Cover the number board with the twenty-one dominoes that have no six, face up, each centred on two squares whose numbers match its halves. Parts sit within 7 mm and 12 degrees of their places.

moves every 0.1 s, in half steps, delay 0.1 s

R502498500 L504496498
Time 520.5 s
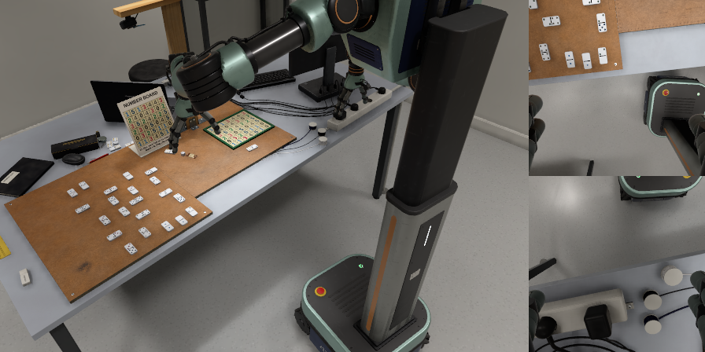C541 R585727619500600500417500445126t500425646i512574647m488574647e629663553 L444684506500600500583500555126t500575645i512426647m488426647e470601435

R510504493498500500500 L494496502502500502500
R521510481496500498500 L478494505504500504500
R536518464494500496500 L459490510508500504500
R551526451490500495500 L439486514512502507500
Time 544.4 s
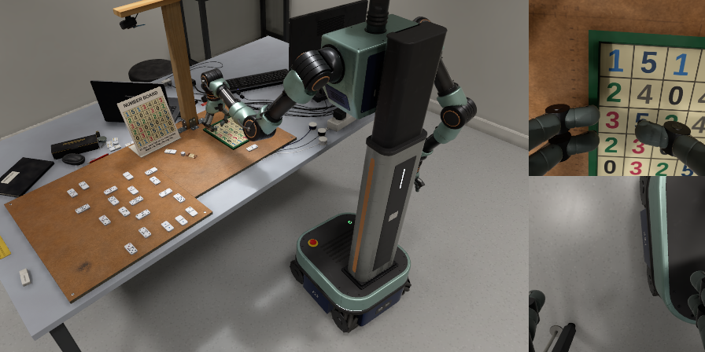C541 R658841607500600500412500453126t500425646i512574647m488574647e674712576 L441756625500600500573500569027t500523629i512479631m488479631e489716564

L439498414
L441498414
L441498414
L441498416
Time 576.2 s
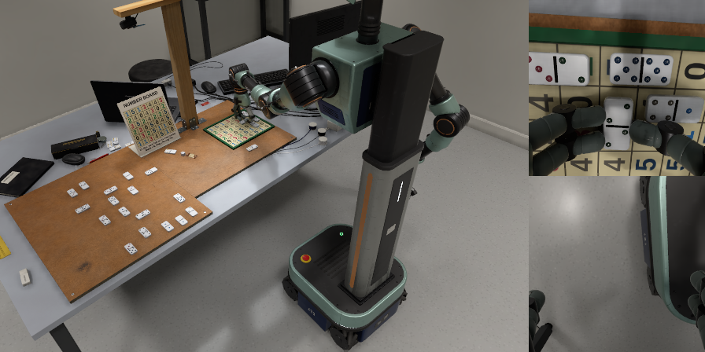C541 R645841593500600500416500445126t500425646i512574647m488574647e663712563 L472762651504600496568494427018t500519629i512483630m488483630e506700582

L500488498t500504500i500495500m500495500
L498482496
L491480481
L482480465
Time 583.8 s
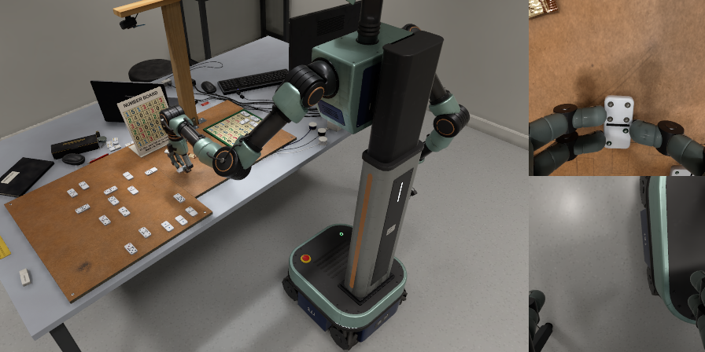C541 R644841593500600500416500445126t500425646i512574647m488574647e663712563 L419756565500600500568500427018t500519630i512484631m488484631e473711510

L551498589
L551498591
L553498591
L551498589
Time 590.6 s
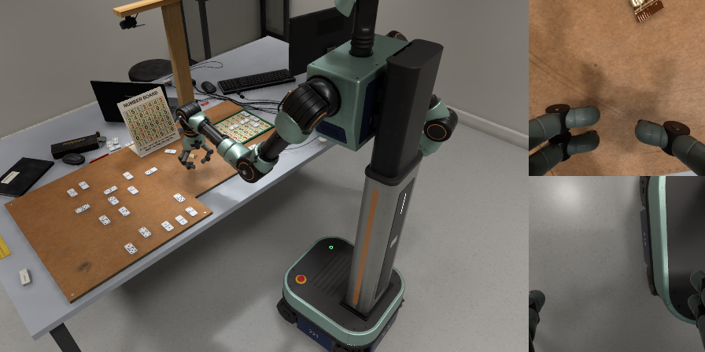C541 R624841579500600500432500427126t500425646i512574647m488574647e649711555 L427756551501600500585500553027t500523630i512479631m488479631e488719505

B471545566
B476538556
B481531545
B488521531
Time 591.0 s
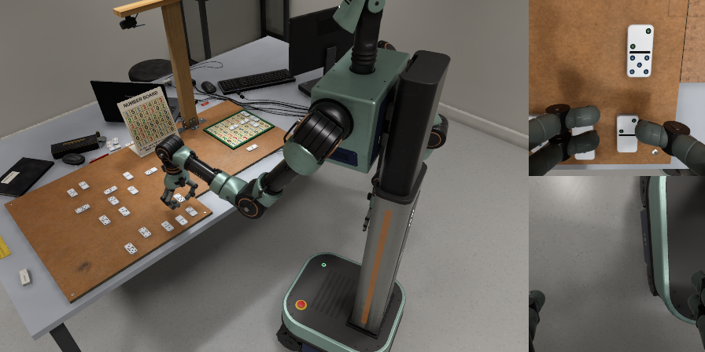C541 R611841566500600500445500416126t500425646i512574647m488574647e640712546 L422756504501600501575499567027t500523630i512479631m488479631e490719469

B495510515
hold
hold
hold
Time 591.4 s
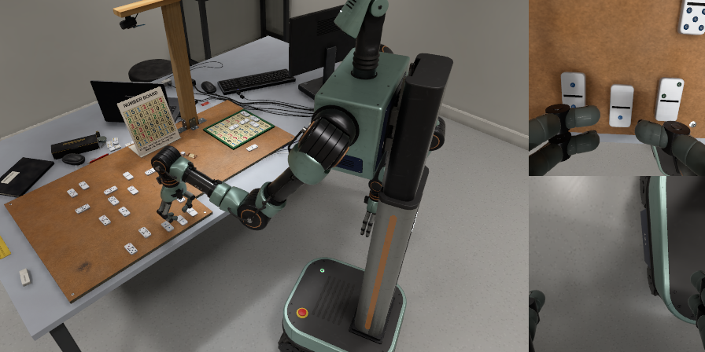C541 R609841565500600500448500415126t500425646i512574647m488574647e639712545 L422756498501600500573500569027t500523630i512479631m488479631e491719465

hold
hold
L502518496
L504538498500502500500
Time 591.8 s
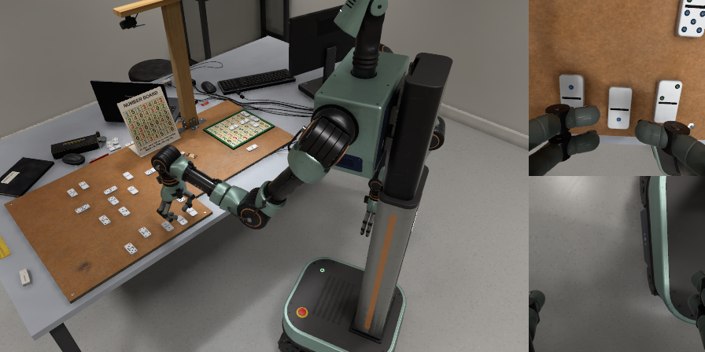C541 R609841565500600500447500415126t500425646i512574647m488574647e639712545 L422757498500600500573500569027t500523630i512479631m488479631e491719464

L504538498
L504528498
L502514498
hold
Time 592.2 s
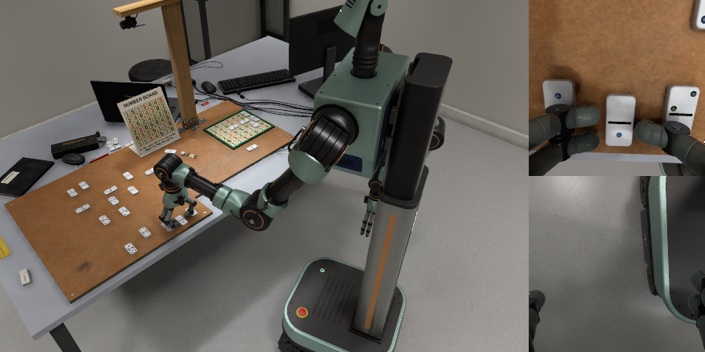C541 R609841565500600500447500415126t500425646i512574647m488574647e639712545 L422764497501600500573500568027t500523630i512479631m488479631e492720464

hold
Lt500494500i500505500m500505500
Lt500493500
Li500505500m500505500
Lt500500499i500505500m500505500
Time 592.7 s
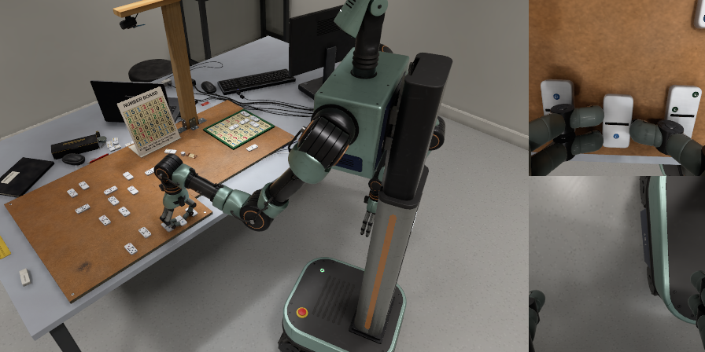C541 R609841565500600500447500415126t500425646i512574647m488574647e639712545 L422764498501600500573500568018t500518630i512483631m488483631e492720464

Li500501499m500501499
Lt500498497i500502498m500502498
L500498500t500497498i500500499m500500499
L500490500t500496498i500502499m500502499
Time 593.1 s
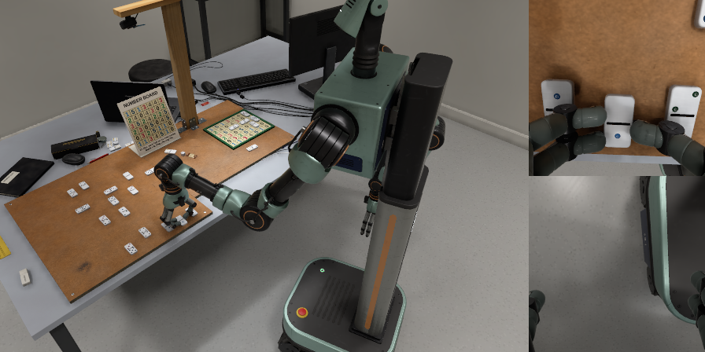C541 R609841565500600500447500415126t500425646i512574647m488574647e639712545 L422764497501600500573500568018t500519629i512484630m488484630e492720464

L502482502t500497499
L509474515502490500500t500497499
L520470531502476498500
L531470552504462498500
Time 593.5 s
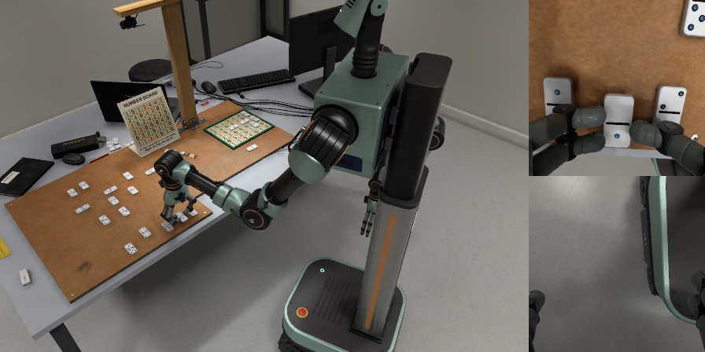C541 R609841565500600500447500415126t500425646i512574647m488574647e639712545 L424759501501600501568499574018t500518629i512484630m488484630e493720466

L538476568504450496500
L542484575506444496500
L540492572506446498500
L533496556506458498500
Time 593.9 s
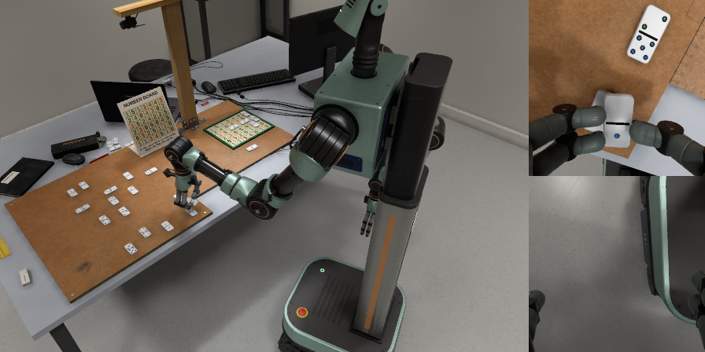C541 R609841565500600500447500415126t500425646i512574647m488574647e639712545 L432756517502600506534494594018t500518629i512484630m488484630e499719477

L522496535504472498500
L511498517502486500500
hold
hold
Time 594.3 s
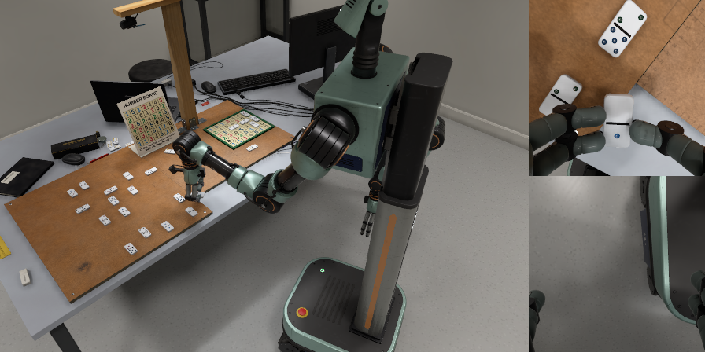C541 R609841565500600500447500415126t500425646i512574647m488574647e639712545 L435756522501600508521492597018t500518629i512484630m488484630e502719481

L500498498500500500500
hold
B502497493
B506492481
B511487468
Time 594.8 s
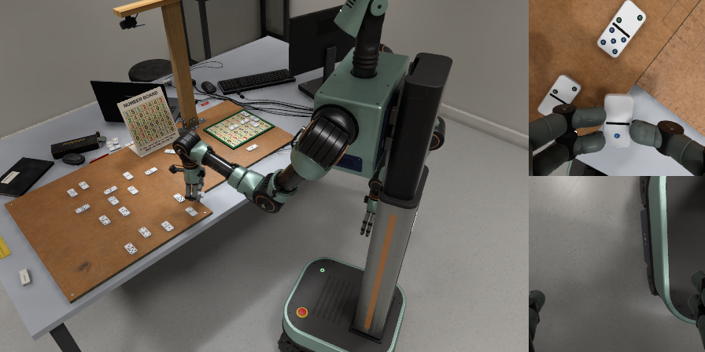C541 R610841565500600500446500416126t500425646i512574647m488574647e640712545 L436756524501600508523492597018t500518629i512484630m488484630e501719484

B515483455
B517479445
B520475436
B521473431
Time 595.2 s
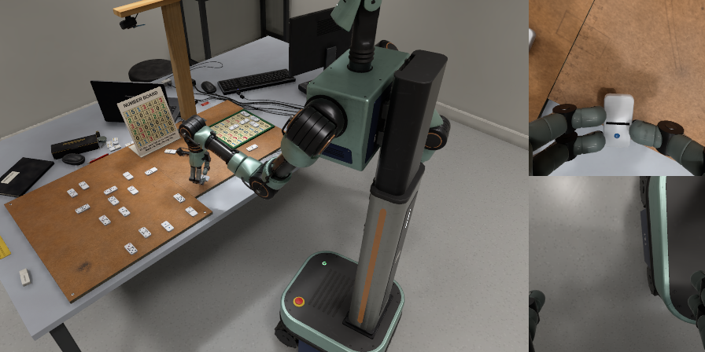C541 R618841569500600500435500424126t500425646i512574647m488574647e644712546 L439756555503600507536492593018t500518629i512484630m488484630e498719507

B522471426
B522471425
B522471426
B521473430
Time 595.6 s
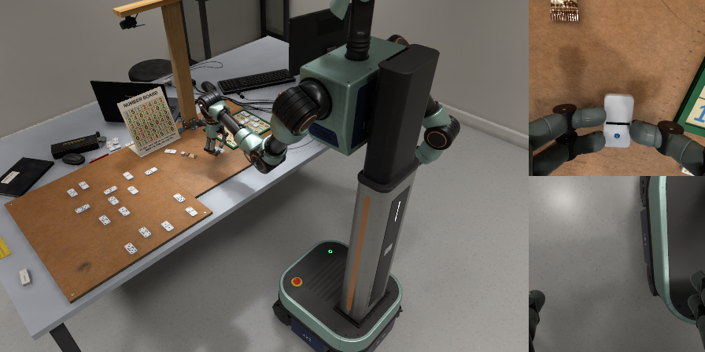C541 R631841574500600500419500441126t500425646i512574647m488574647e652712545 L453756599504600506556492582018t500518629i512484630m488484630e500719540

B519476438
B517480446
R500498498 B514483455
B510488469
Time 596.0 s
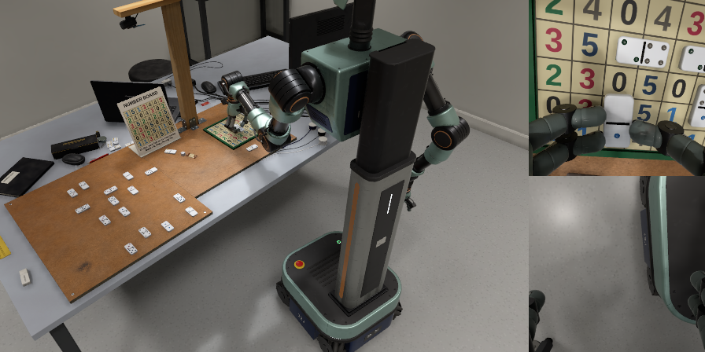C541 R642841575500600500410499456126t500425646i512574647m488574647e657712543 L472756632505600505570493571018t500518629i512484630m488484630e507719564

B506493482
hold
hold
hold
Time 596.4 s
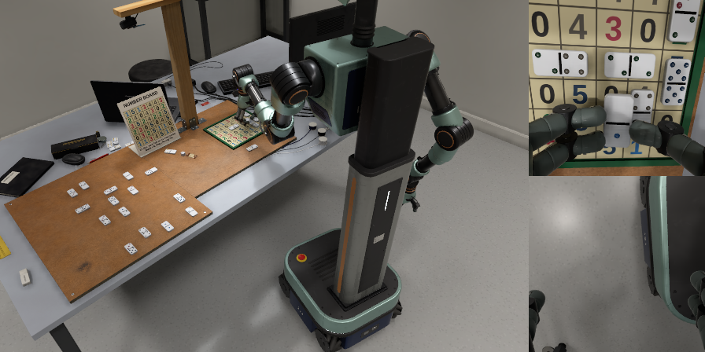C541 R645841575500600500408499460126t500425646i512574647m488574647e658712543 L478756640505600505573493568018t500518629i512484630m488484630e508719568

hold
hold
hold
hold
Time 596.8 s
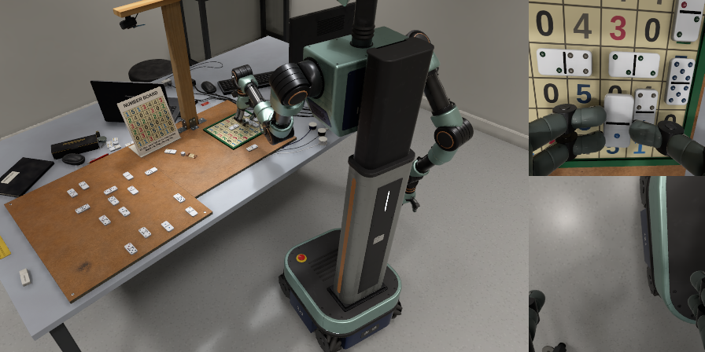C541 R645841575500600500408500460126t500425646i512574647m488574647e658712543 L478756640505600505573492568018t500518629i512484630m488484630e508719568

hold
L500512496
L502524494
L502528494
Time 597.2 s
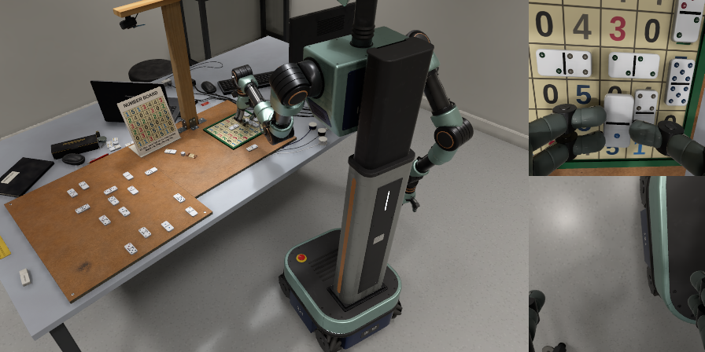C541 R645841575500600500408500460126t500425646i512574647m488574647e658712543 L478758640505600505573492568018t500518629i512484630m488484630e509720567

L500524496
L500514498
hold
L500498498
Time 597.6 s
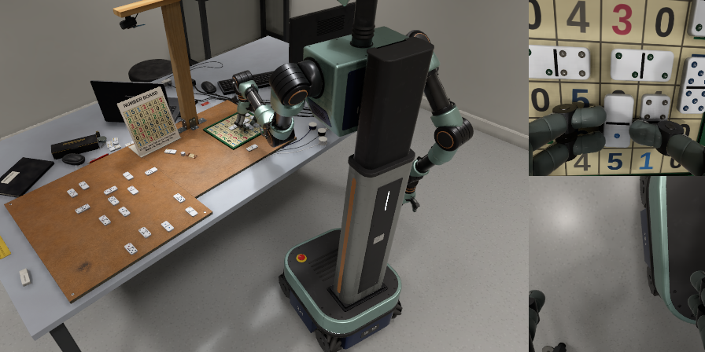C541 R645841575500600500408500460126t500425646i512574647m488574647e658712543 L478762639505600505573492568018t500518629i512484630m488484630e509720566

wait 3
Lt500498500i500501500m500501500
L500496500t500501500i500501500m500501500
L500494500t500502500i500498500m500498500
L500492498t500503500i500497500m500497500
L500488498t500504500i500495500m500495500
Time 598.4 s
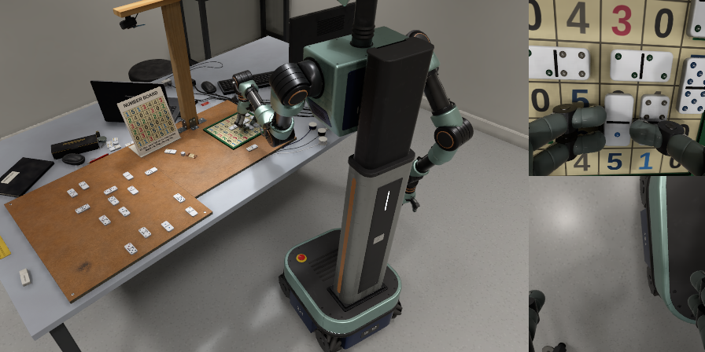C541 R645841575500600500408500460126t500425646i512574647m488574647e658712543 L478761639505600505573492568020t500520630i512483630m488483630e509720566

L498484496
L487480489500506500500t500501500
L473480478500514500500
L456484465500522500500
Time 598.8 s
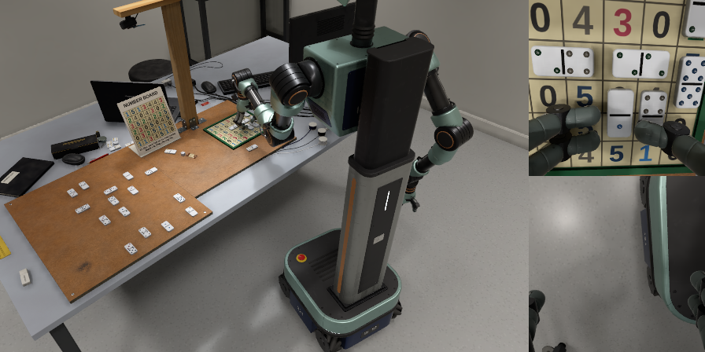C541 R645841575500600500408500460126t500425646i512574647m488574647e658712543 L476758638505600505575492565027t500523630i512479631m488479631e506720566

L441488452498528500500
L431490446498532502500
L425494443500534502500
L425496441500534502500
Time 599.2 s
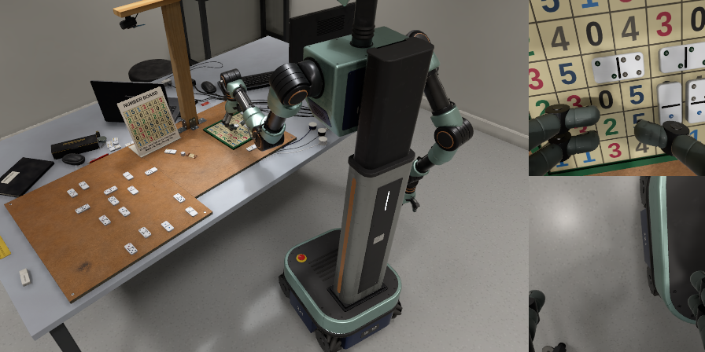C541 R645841575500600500408500460126t500425646i512574647m488574647e658712543 L462756628505600503588494547027t500522630i512479631m488479631e493722558

L423498441498536502500
L425500441498536502500
L425500441500536502500
L423498441500536502500
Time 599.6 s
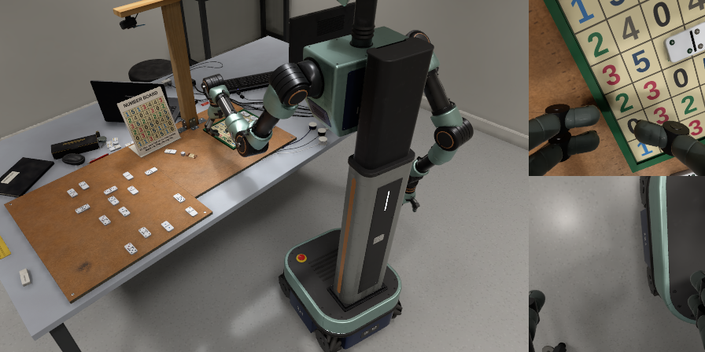C541 R645841575500600500408500460126t500425646i512574647m488574647e658712543 L446756615505600501597495522027t500522630i512479631m488479631e479720547

L423496441500536502500
L425498441500536502500
L425498441500536502500
L425498441500534502500
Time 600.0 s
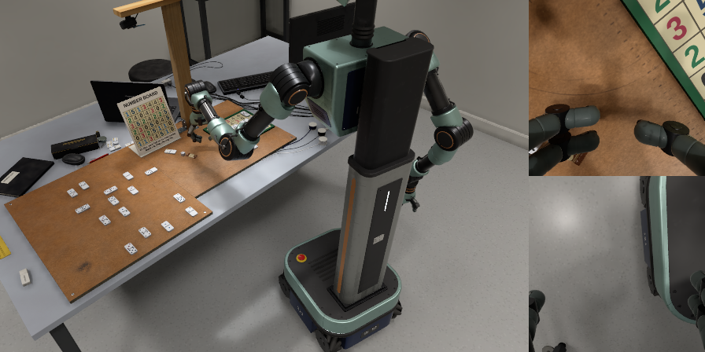C541 R645841575500600500408500460126t500425646i512574647m488574647e658712543 L429756602504600500600496495027t500522630i512479631m488479631e467715536

L423498441500536502500
L425498443500536502500
L425498441500536502500
L427498442502536502500
